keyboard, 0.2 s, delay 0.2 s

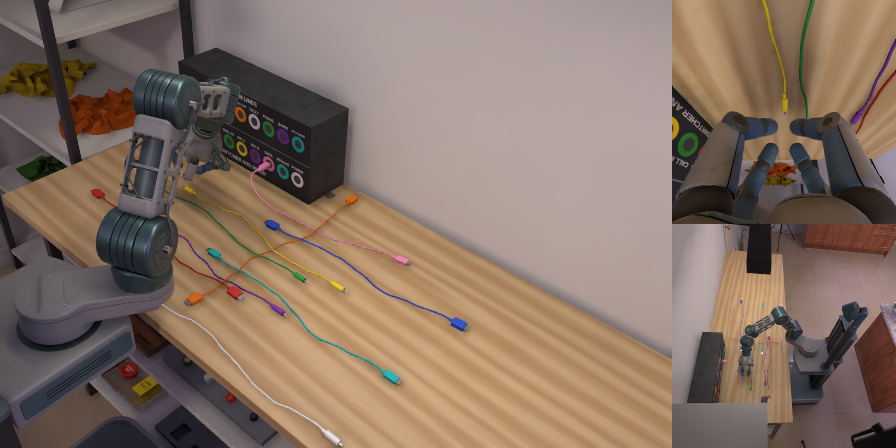R -321 941 1414, -35 88 33, -94 -34 -8, 30, tips 0 -25 157, 24 0 157, 0 24 157, -24 0 157. Base. Camera 1026, 3 62 79, 100 -5 0

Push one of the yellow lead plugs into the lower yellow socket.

> a1 f6 w1 q1
